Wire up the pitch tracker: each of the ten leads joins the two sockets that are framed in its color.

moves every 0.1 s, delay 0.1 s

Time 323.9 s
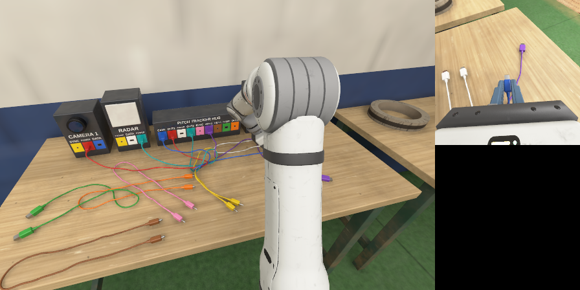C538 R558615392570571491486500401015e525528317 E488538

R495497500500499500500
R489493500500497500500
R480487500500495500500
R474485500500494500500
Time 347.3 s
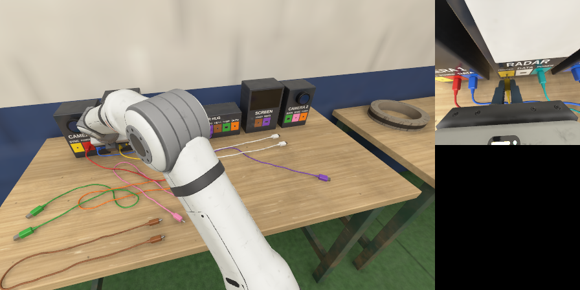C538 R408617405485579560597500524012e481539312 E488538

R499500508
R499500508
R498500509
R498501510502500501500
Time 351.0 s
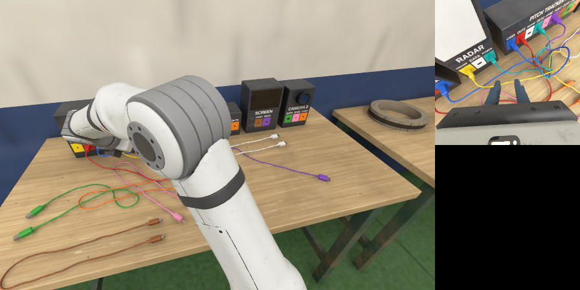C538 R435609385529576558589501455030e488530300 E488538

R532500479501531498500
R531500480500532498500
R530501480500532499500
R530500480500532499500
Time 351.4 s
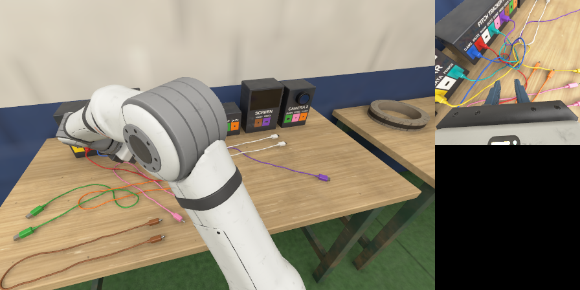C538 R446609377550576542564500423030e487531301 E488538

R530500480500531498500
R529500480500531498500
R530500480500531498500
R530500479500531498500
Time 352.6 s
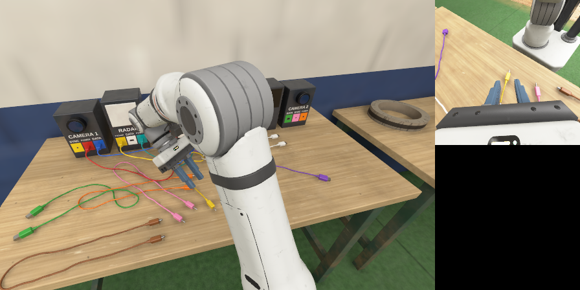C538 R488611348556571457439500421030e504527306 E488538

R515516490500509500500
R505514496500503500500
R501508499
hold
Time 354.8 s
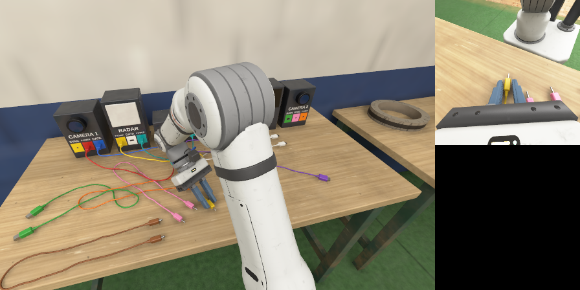C538 R494628345552571453433500426012e503529311 E488538

hold
R500500499
R500497499
R500491500
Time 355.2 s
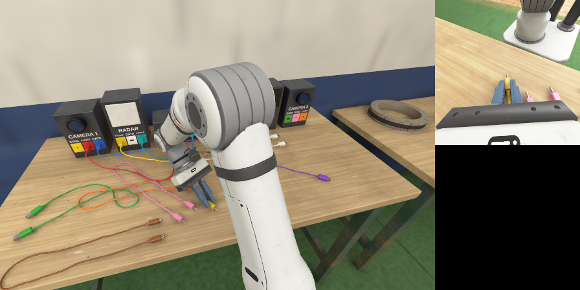C538 R494627345552571452433500426012e503529311 E488538

R500482500
R500476500
R500476500
R500481500
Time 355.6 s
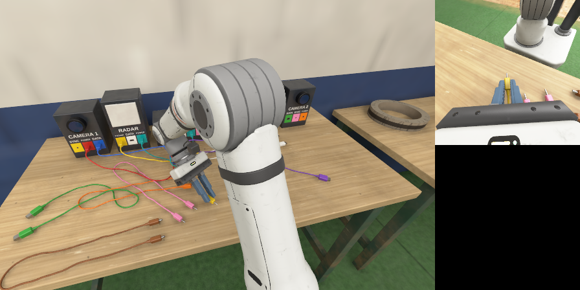C538 R494619345552571453433500426012e505527307 E488538

R500489500
hold
hold
hold
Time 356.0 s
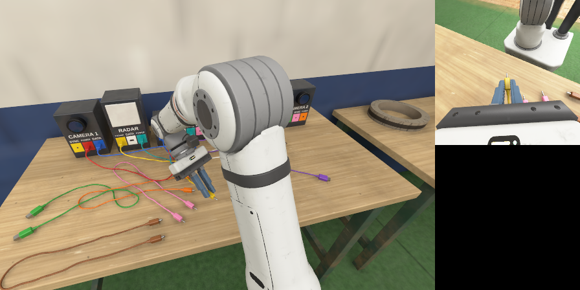C538 R494616345552571452433500426012e506526306 E488538

R495497502500498500500
R490493504500496500500
R482488506500493500500
R476485508500490500500
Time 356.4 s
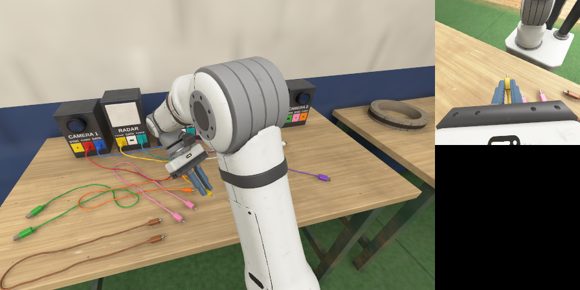C538 R490613346555571456437500422012e504527306 E488538

R471485510500487500500
R469486511500485500500
R468489511500484500500
R467492511500483500500
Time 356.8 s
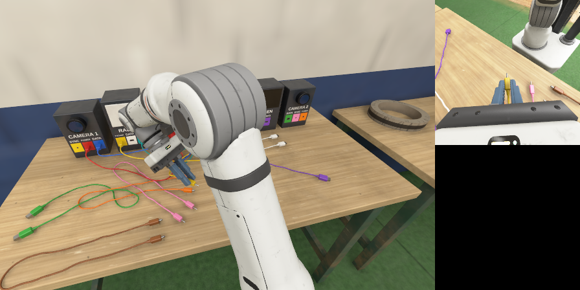C538 R475606352564571470458500409012e496529306 E488538

R467495512500481500500
R467497512500480500500
R466499512500480500500
R466499512500479500500
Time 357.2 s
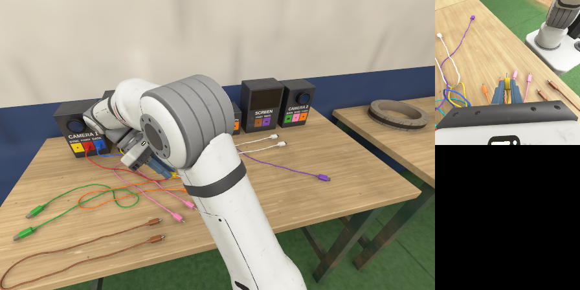C538 R462605356570571487482500402012e487533306 E488538

R466500512500478500500
R466500512500477500500
R466501512500476500500
R466500512500476501500
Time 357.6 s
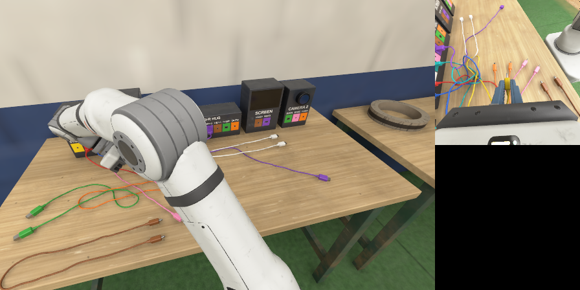C538 R446605362570570514521500402012e479537304 E488538

R466500512500476501500
R466500512501475500500
R466500512501475500500
R465500512500475501500
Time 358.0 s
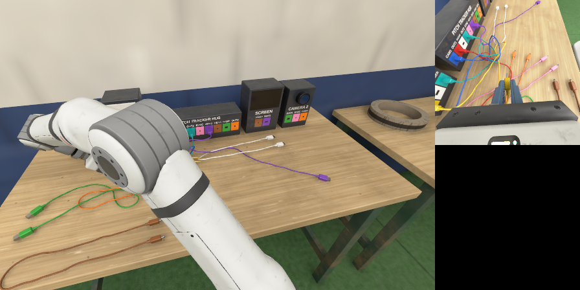C538 R433605367562570536550500414012e474539301 E488538

R465500512500475501500
R466500512500475500500
R466499512500476500500
R466500512500476501500
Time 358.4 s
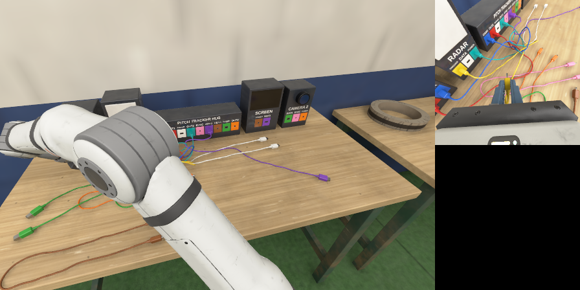C538 R418605372545571555578499437012e471540299 E488538

R465500512500476501500
R466500511500477500500
R466500511500478500500
R465500511500479501500
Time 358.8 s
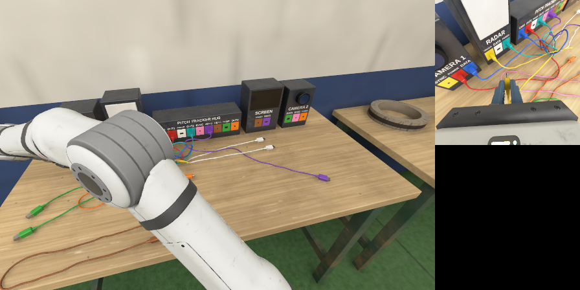C538 R403605377524571567594499467012e470541299 E488538

R465500512500479501500
R466500512500480501500
R466501512500481501500
R466502512500483501500
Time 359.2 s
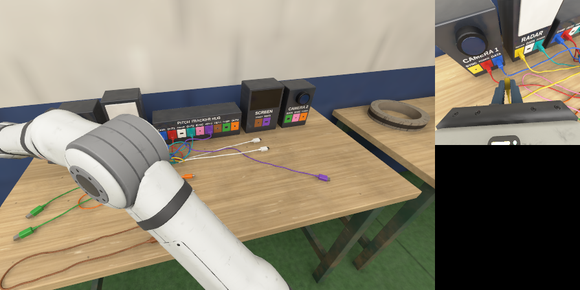C538 R388606382503571570600500496012e467544301 E488538

R466504512500484501500
R467507512500485500500
R473511512501487500500
R479516512501490501500
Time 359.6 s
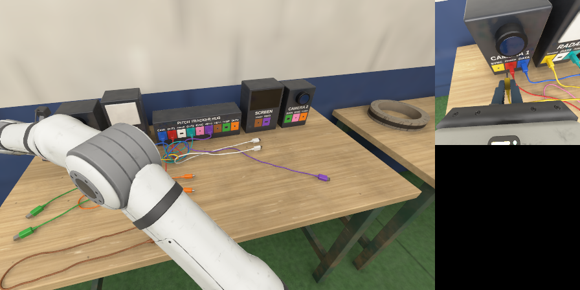C538 R374610388487571569598499520012e463550304 E488538

R488518510500493501500
R495517508
R498513507
R499508506
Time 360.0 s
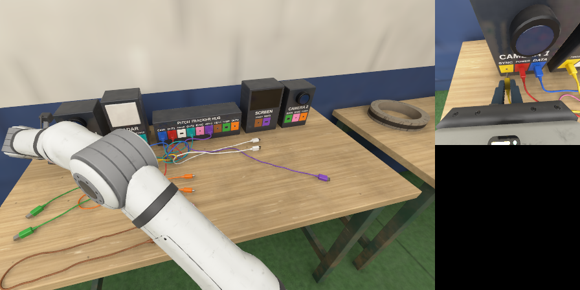C538 R371616391483571569597500524012e460554308 E488538

hold
hold
hold
hold
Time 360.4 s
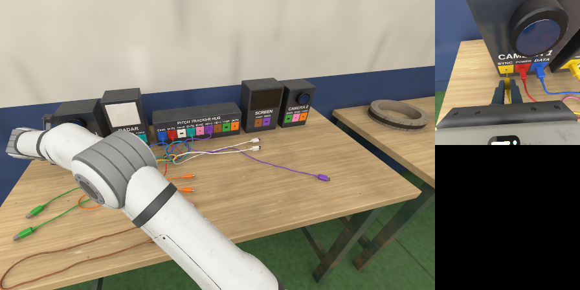C538 R371617392483571569597500524012e460555308 E488538

R500500500
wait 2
R499499502
R499499503
R499499504
R498499505
R498500505
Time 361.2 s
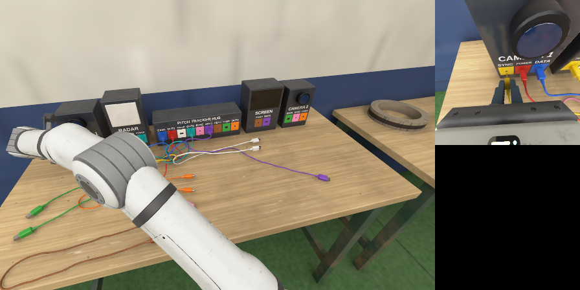C538 R371616394483571569597500524012e460556309 E488538

R499500505
R499500506
R498501507501500500500
R498501508
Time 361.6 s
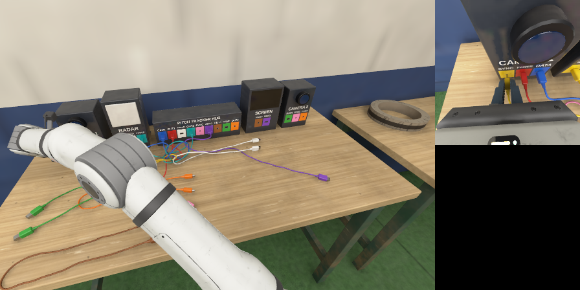C538 R370616396483571569597500524012e459558310 E488538

R498501509
R498501511
R497501512
R498501510502500501500
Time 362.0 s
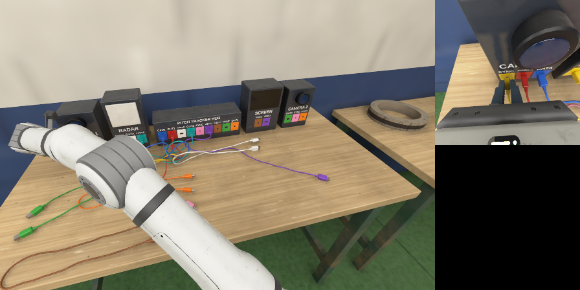C538 R369616398483571569597500524012e458560312 E488538

hold
hold
hold
hold
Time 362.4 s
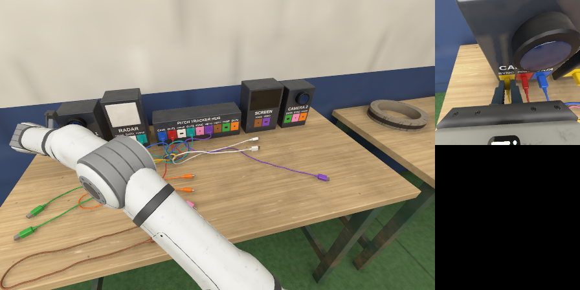C538 R369616398483571569597500524012e458559312 E488538

hold
hold
R499501506501500501500
R499501504
R500500502500500500500
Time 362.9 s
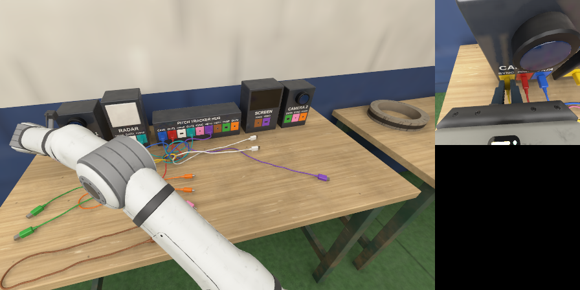C538 R369616398483571569597500524012e458559312 E488538

R501500500
hold
hold
R501500500500501500510
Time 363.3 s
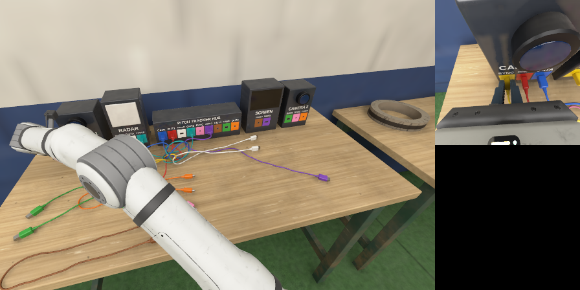C538 R370616398483571569597500524012e459559311 E488538

hold
hold
hold
hold
hold
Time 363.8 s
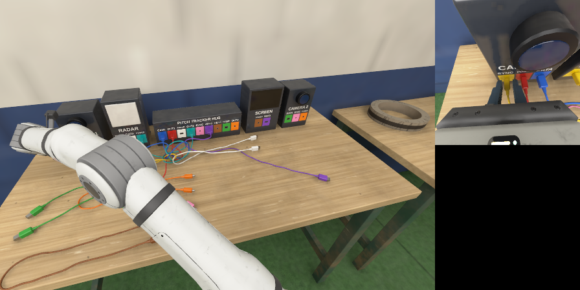C538 R370616398484571569597500523022e459559311 E488538

R500498498
R502492494
R508484491
R526481492498503500500
R545484496497507499503
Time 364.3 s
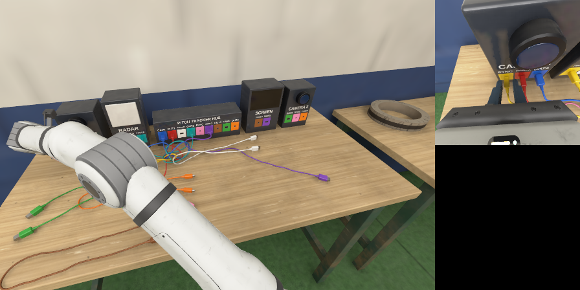C538 R373612395484571569597500523022e463552309 E488538

R558491502496511499500
R562497505495514499500
R563500507494515499500
R563499508494516499500
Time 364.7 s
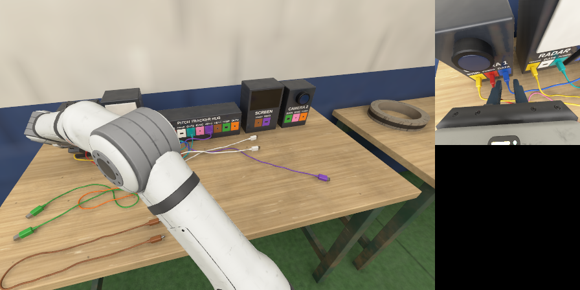C538 R400609396497576565600500504025e475541307 E488538

R563499508494518500500
R563500507493519501500
R564500507492520501500
R563500507492520501500
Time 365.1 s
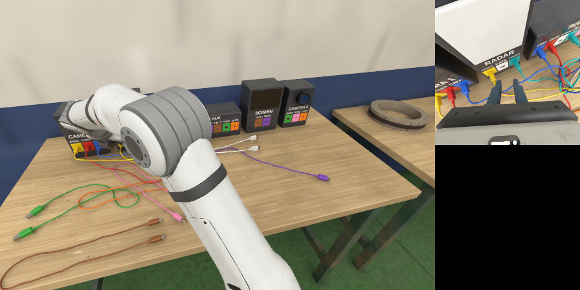C538 R424609399511581557598501480025e486534308 E488538

R562500507493521502500
R563499508493521502500
R563499508493522503500
R562500508493522504500
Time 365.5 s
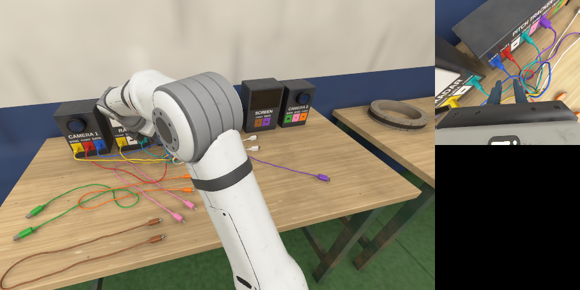C538 R454609403525588541585500448025e496531310 E488538

R562500507494521504500
R563499507494521504500
R563499507495521505500
R562500507495520505500
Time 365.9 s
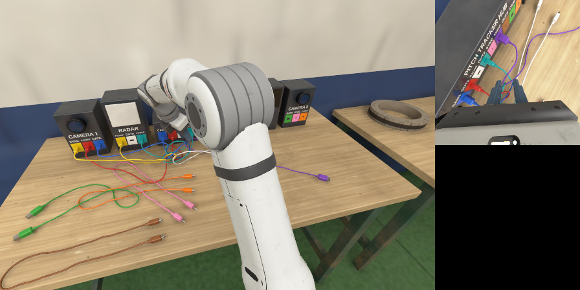C538 R478609405528592526568500427025e506529313 E488538

R562500507496518505500
R562499507497518505500
R562500507497517505500
R561502508497516505500
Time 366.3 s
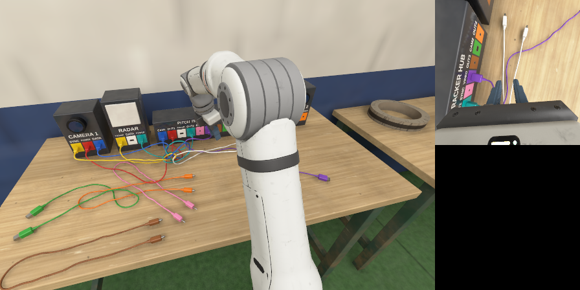C538 R505609408526596513545500411025e517528315 E488538

R560505507498514504500
R557508506499512503500
R547514505499509503500
R535519504499507502500
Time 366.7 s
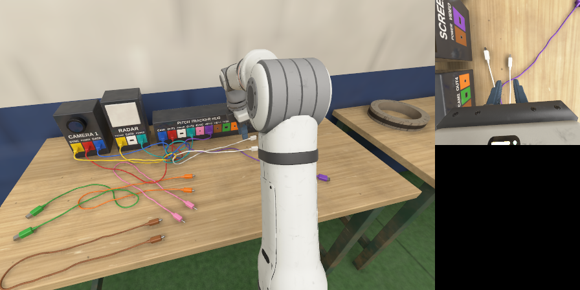C538 R531613411520598505526500403025e526530320 E488538

R519519503500504501500
R507515501
R502508500
R501503500
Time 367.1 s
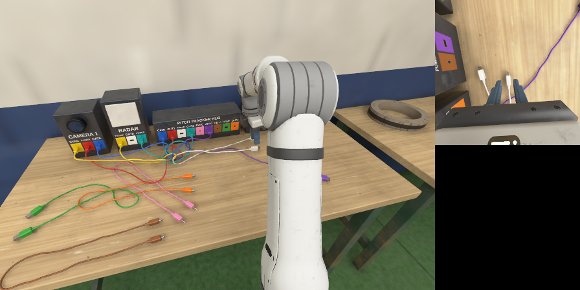C538 R537619412520598504522500402025e528531322 E488538

hold
hold
hold
R499504499500501500500
R499509499
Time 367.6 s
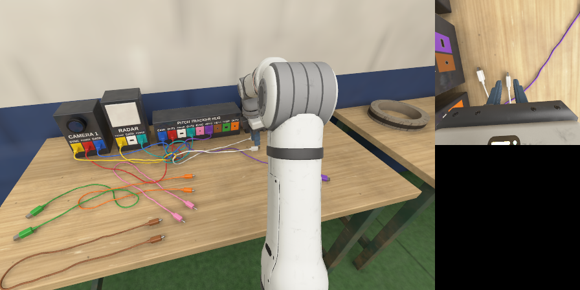C538 R537621412520598504521500402025e528531322 E488538

R499514499500502499500
R499517499500502499500
R499516498
R500512499
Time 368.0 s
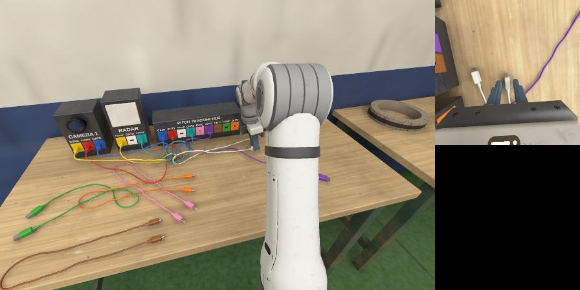C538 R536627411521598504519500402025e527533324 E488538

R500508500
R500506500
hold
hold
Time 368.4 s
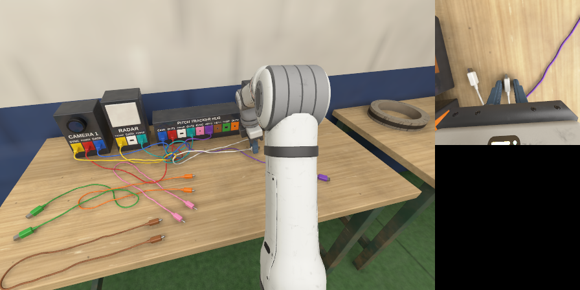C538 R536629412521598504519500402024e527533325 E488538

R500502500500500500475
hold
hold
hold
hold
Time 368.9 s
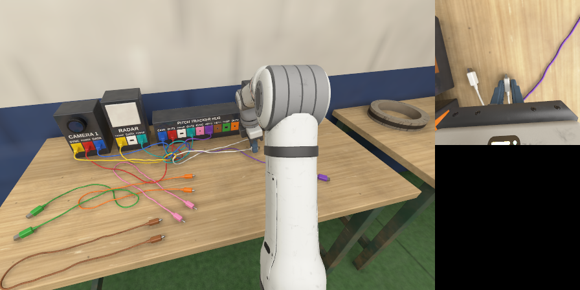C538 R536629412521598504519500402011e527533325 E488538

hold
R500501500
R500497500
R500492500
R500482500
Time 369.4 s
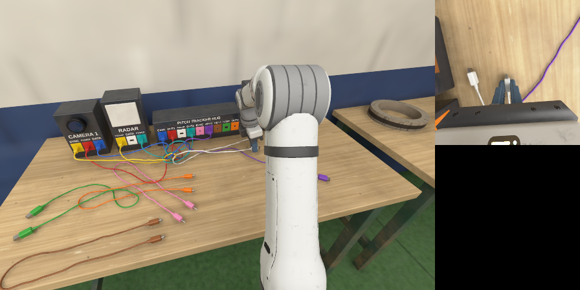C538 R536627412521598504519500402011e527533324 E488538

R500475500
R500476500
R500481500
R500490500
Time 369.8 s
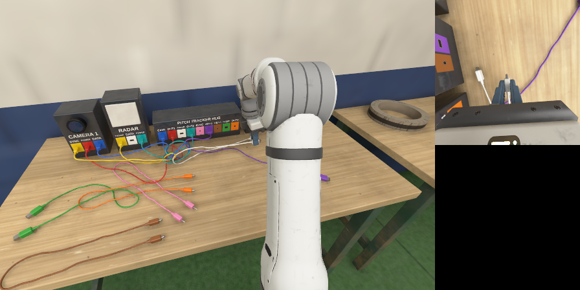C538 R536618411521598504519500402011e527531321 E488538

hold
R500500500
hold
R500500499
R500500495
R499499490498501500500
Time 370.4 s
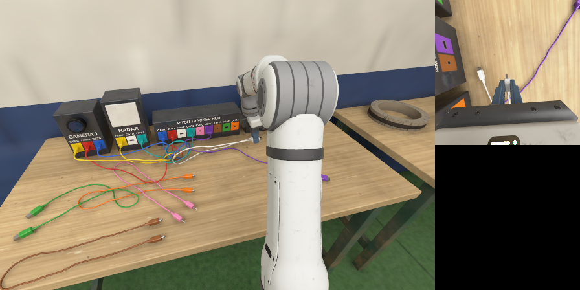C538 R536617411521598504519500402011e527530320 E488538

R497497481494501499500
R496497474489502498500
R496497469483503497500
R496497468477505496500
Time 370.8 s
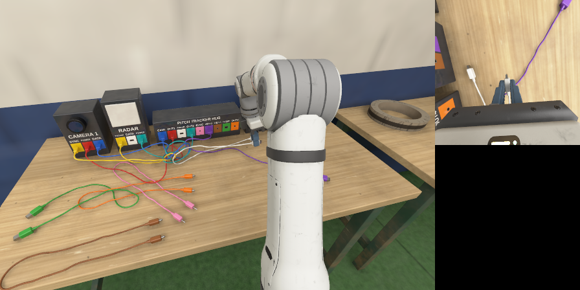C538 R535616402523597492517488402011e526530320 E488538

R496498469473506496500
R496497469472506497500
R496497468471507498500
R495497468472507498500
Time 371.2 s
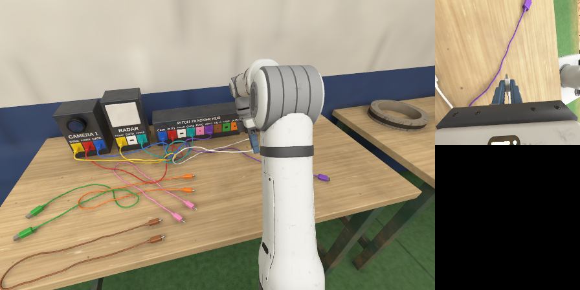C538 R533615387525583450506447415011e525536329 E488538

R495497468474507499500
R496498467478506499500
R496505469485504500500
R496513474491503500500
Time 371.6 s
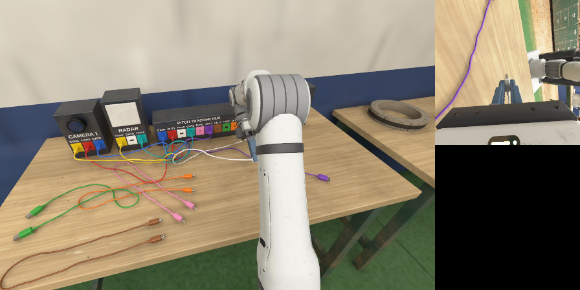C538 R531615375521564426500425434011e525540333 E488538

R498519484
R499521494
R500517499
R500512500500500500511
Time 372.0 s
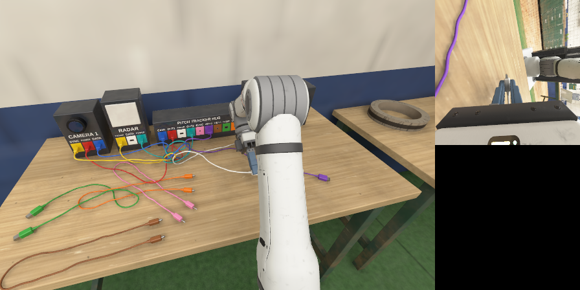C538 R530622369519560422498421439011e525541335 E488538

hold
R500501500
hold
hold
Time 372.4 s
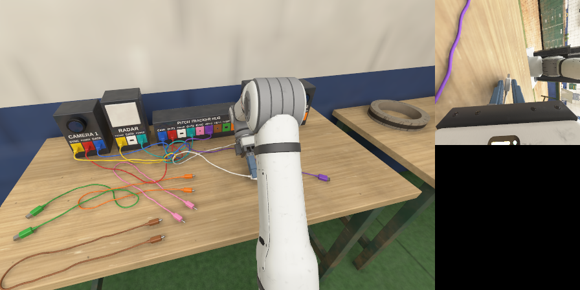C538 R530625369519560422498421439022e525542336 E488538

R500500500
hold
R499497504
R498494507501500500500
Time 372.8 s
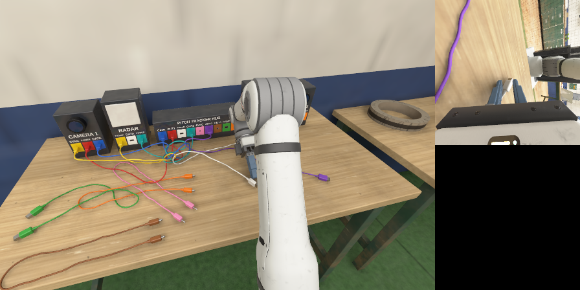C538 R530624370519560422498421439022e525542336 E488538

R498491510507499496500
R498490511514498492500
R498490507521497489500
R500492502524496488509
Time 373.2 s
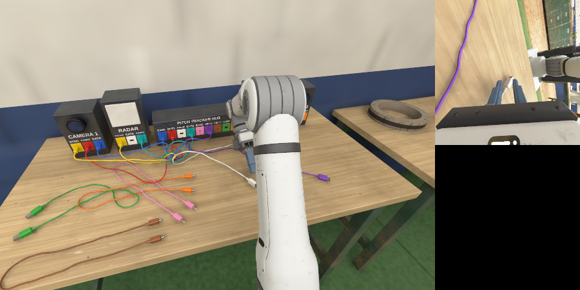C538 R530621374526569432494431428022e523537330 E488538

R501492498526495487500
R502494497526495486500
R502495496526494486500
R502495495525492487500
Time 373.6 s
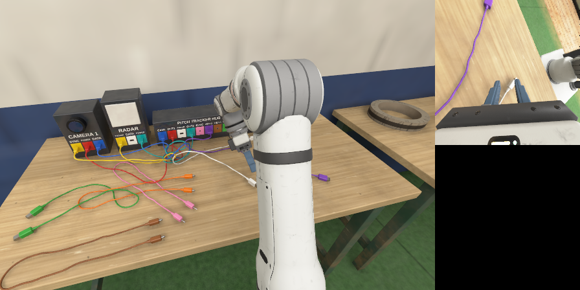C538 R530618373548582468489469405031e520526312 E488538

R501496495522492489500
R501498495518493490500
R501502497512495493500
R501504498507497496500
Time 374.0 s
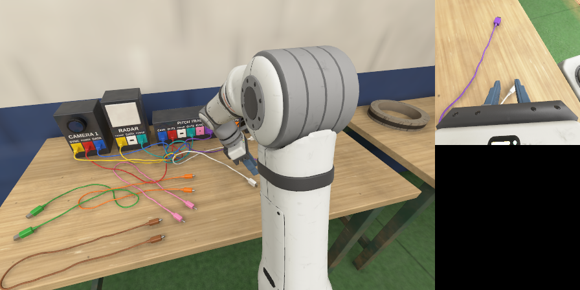C538 R531617371561579494496496400031e519521299 E488538

R501503499503499498500
hold
hold
hold
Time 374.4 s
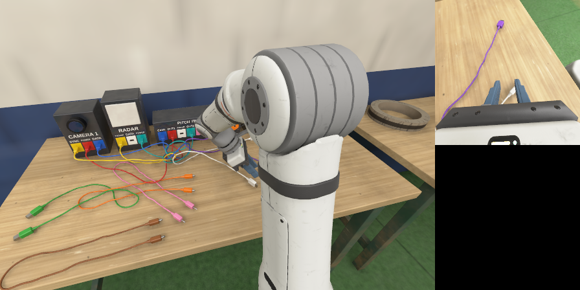C538 R531618371563578499498500400031e519521298 E488538

hold
R499500497500506500500
R498500495500514500500
R497501494500522500500
R498502494500528500500
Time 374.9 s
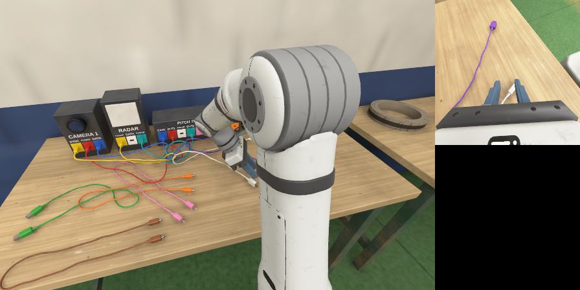C538 R530618369561578487479500402031e518522302 E488538

R498502495500531500500
R499503496500532500500
R499505497500531500500
R499507499499529500500
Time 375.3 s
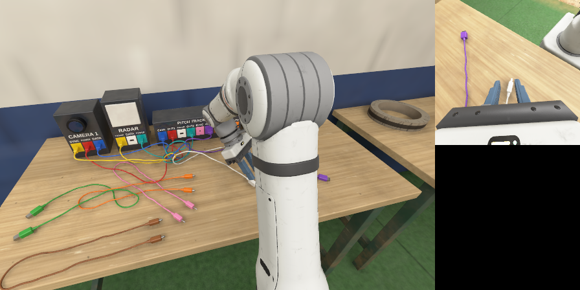C538 R530620367549578461438500422031e519527312 E488538

R500510500499520500500
R500512500500510499500
R500510499
R500507499500501500500
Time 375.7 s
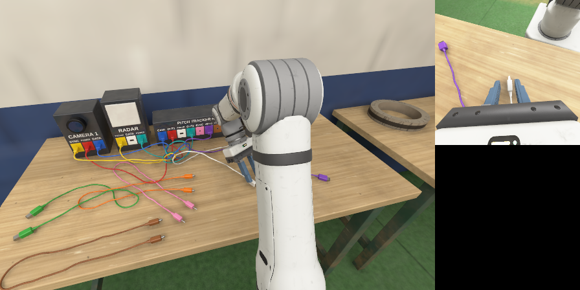C538 R529624367541578452424500435031e520529318 E488538

R501504501
R502501501
R502499502
R503498502
